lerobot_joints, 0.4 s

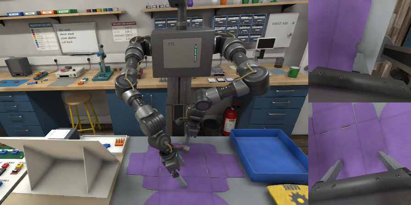R joints 73 7 -100 51 -49 15 46, 613 -18 18, 0 47 -88, 100 0 0, 110. L joints 77 9 -114 104 -54 -18 93, 392 17 14, -2 -22 -97, -100 -6 3, 0. Torso joints 890. Base. Camera 1164 -74 673, -88 -9 -47, -7 100 -5
{"right_j1.pos": 72.6, "right_j2.pos": 7.0, "right_j3.pos": -100.5, "right_j4.pos": 50.7, "right_j5.pos": -49.5, "right_j6.pos": 14.7, "right_j7.pos": 45.7, "right_grip.pos": 100, "left_j1.pos": 77.3, "left_j2.pos": 9.5, "left_j3.pos": -113.7, "left_j4.pos": 104.3, "left_j5.pos": -54.2, "left_j6.pos": -17.6, "left_j7.pos": 93.5, "left_grip.pos": 0, "t1.pos": 890.4, "forward.pos": 0.0, "left.pos": 0.0, "turn_left.pos": 0.0}

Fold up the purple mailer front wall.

{"right_j1.pos": 71.9, "right_j2.pos": 6.3, "right_j3.pos": -101.1, "right_j4.pos": 49.3, "right_j5.pos": -48.9, "right_j6.pos": 14.6, "right_j7.pos": 45.2, "right_grip.pos": 100, "left_j1.pos": 76.7, "left_j2.pos": 14.7, "left_j3.pos": -113.6, "left_j4.pos": 108.3, "left_j5.pos": -47.6, "left_j6.pos": -21.4, "left_j7.pos": 82.5, "left_grip.pos": 0, "t1.pos": 889.6, "forward.pos": 0.0, "left.pos": 0.0, "turn_left.pos": 0.0}
